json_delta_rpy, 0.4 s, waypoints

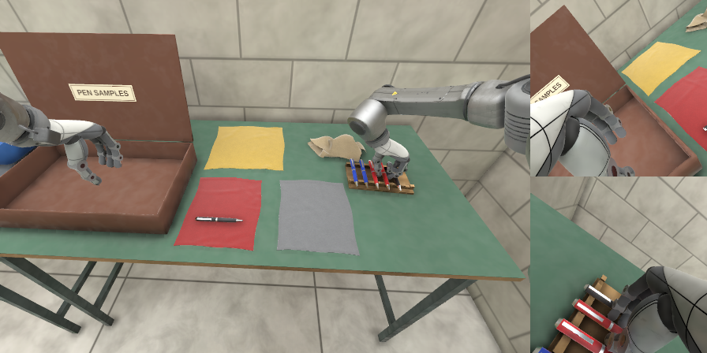R 649 -467 853, -2 -5 -100, -26 -96 5, 15, tips 16 35 134, 26 66 136, 7 66 135, -11 43 71. L 552 291 1032, 0 0 -100, -97 26 0, 39, tips 14 -23 134, 25 -78 136, 6 -78 135, -11 -79 131. Base. Camera 134 -9 1373, 72 -9 -69, -12 -99 0

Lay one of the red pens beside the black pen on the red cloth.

{"right": {"position": {"x": 0.0, "y": 0.1, "z": -1.7}, "rotation": {"roll": 0.2, "pitch": -0.1, "yaw": 0.1}, "grip": 0.06, "thumb": {"thumb_x": 1.3, "thumb_y": 6.1, "thumb_z": 0.1}, "index": {"index_x": 0.2, "index_y": -3.8, "index_z": -0.7}, "middle": {"middle_x": 0.0, "middle_y": -1.7, "middle_z": 0.0}, "ring": {"ring_x": 0.0, "ring_y": 0.0, "ring_z": 0.1}}, "left": {"position": {"x": 0.2, "y": -0.3, "z": 0.1}, "thumb": {"thumb_x": 0.3, "thumb_y": 0.4, "thumb_z": -0.2}, "index": {"index_x": 0.0, "index_y": -0.5, "index_z": -0.2}, "middle": {"middle_x": 0.0, "middle_y": 0.1, "middle_z": 0.0}, "ring": {"ring_x": 0.0, "ring_y": -0.7, "ring_z": 0.0}}, "base": {"forward": 0.1, "left": 0.1, "turn_left": 0.0}}
